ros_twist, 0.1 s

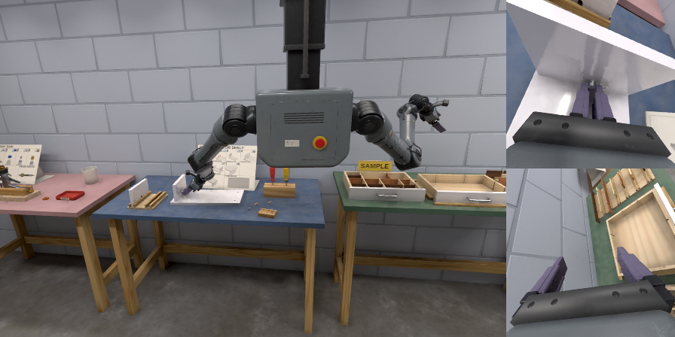R 494 -759 453, 37 -75 -55, -79 6 -61, 94. L 551 658 42, 14 76 -63, 98 -3 19, 13. Base. Camera -1092 99 748, 94 7 -32, 7 -100 -4

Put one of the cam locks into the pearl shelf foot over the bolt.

right_twist: {linear: {x: 0.000, y: 0.000, z: 0.000}, angular: {x: 0.00, y: 0.00, z: 0.00}}
right_gripper: {position: 0.094}
left_twist: {linear: {x: -0.002, y: 0.009, z: 0.005}, angular: {x: 0.00, y: 0.00, z: 0.00}}
left_gripper: {position: 0.000}
cmd_vel: {linear: {x: 0.000, y: 0.000}, angular: {z: 0.00}}
